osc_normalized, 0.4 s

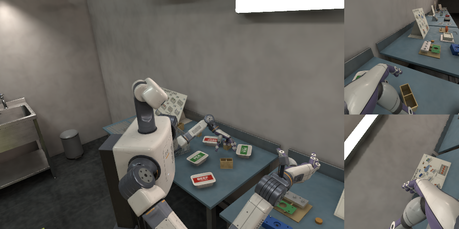R 614 -32 484, 4 100 6, 99 -3 -13, 96, tips 15 -12 123, 21 106 124, 4 106 125, -13 107 122, -28 104 102. L 356 537 126, 4 -55 -84, -100 -7 0, 96, tips 15 10 124, 24 -104 125, 7 -104 125, -10 -40 66, -21 -39 60. Base. Camera 376 -849 1013, -22 89 -41, 97 21 -9

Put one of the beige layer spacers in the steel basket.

[0.000, 0.000, 0.000, 0.000, 0.000, 0.000, -1.00, 0.000, 0.000, 0.000, 0.000, 0.000, 0.000, 0.000, 0.000, 0.000, 0.000, 0.000, 0.000, 0.000, 0.000, 0.000, 0.047, -0.082, -0.315, 0.002, -0.002, 0.022, -1.00, 0.000, 0.000, 0.000, 0.000, 0.000, 0.000, 0.000, 0.000, 0.000, 0.000, 0.000, 0.000, 0.000, 0.000, 0.000, 0.000, 0.000, 0.000]
